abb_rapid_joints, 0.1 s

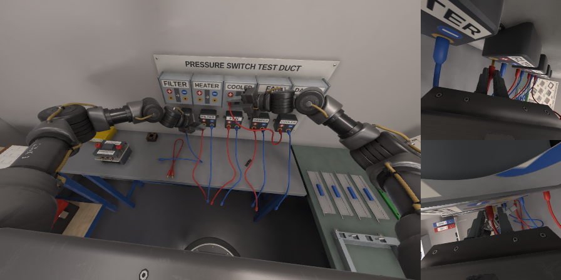R joints 70 31 -62 93 -40 -5 153, 665 -31 1172, 44 81 -38, 0 -43 -90, 28. L joints 78 34 -93 90 -32 -9 146, 663 105 1011, 45 -57 -68, 0 -77 64, 12. Torso joints 838. Base. Head 6 49. Camera 128 8 1532, 66 7 -75, 10 -100 0
T_ROB_R: MoveAbsJ [69.8,31.3,-62.2,93.3,-40.0,-5.0,153.1], vmax, fine, tool0;
T_ROB_R: g_MoveTo 28.2;
T_ROB_L: MoveAbsJ [77.6,34.4,-93.0,89.6,-32.3,-9.1,146.0], vmax, fine, tool0;
T_ROB_L: g_MoveTo 12.2;
Set_torso [838.3];
Set_base [0.0,0.0,0.0];
Set_head [5.7,48.7];

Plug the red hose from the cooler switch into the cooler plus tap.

T_ROB_R: MoveAbsJ [69.8,31.3,-62.2,93.2,-40.0,-5.0,153.0], vmax, fine, tool0;
T_ROB_L: MoveAbsJ [77.9,33.6,-93.2,87.8,-32.2,-8.0,145.7], vmax, fine, tool0;
T_ROB_L: g_MoveTo 0.0;
Set_base [0.2,0.0,0.0];
